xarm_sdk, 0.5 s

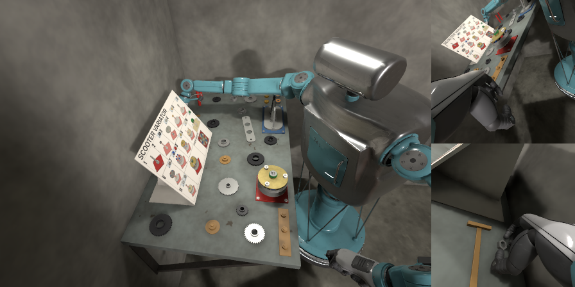R 609 -559 -1, 0 0 -100, 89 46 0, 17, tips 16 25 106, 17 70 108, 6 43 75. L 373 350 44, 0 0 -100, -42 91 0, 14, tips 17 -27 106, 17 -68 108, 6 -44 74. Base. Camera 692 438 757, -18 -71 -69, -93 35 -12
right.set_servo_cartesian([609.5, -559.1, -1.3, -179.8, 0.0, 117.4])
right.set_gripper_position(152)
right.move_thumb(16.4, 24.5, 105.8)
right.move_index(17.0, 69.8, 107.7)
right.move_middle(6.4, 43.5, 74.8)
left.set_servo_cartesian([373.0, 349.9, 44.0, 180.0, 0.1, -155.0])
left.set_gripper_position(127)
left.move_thumb(17.4, -26.6, 106.5)
left.move_index(17.1, -68.1, 107.6)
left.move_middle(6.2, -43.7, 74.0)
base.move(0.0, 0.0, 0.0)

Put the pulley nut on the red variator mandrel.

right.set_servo_cartesian([609.5, -559.2, -2.7, -179.8, 0.0, 117.4])
right.set_gripper_position(88)
right.move_thumb(17.4, 28.5, 106.8)
right.move_index(18.0, 63.9, 107.7)
right.move_middle(6.2, 43.5, 75.2)
left.set_servo_cartesian([372.9, 349.9, 44.0, 180.0, 0.1, -155.0])
left.set_gripper_position(132)
left.move_thumb(16.7, -26.4, 106.6)
left.move_index(17.1, -67.9, 107.5)
left.move_middle(6.2, -43.9, 73.9)
base.move(0.1, 0.1, 0.0)
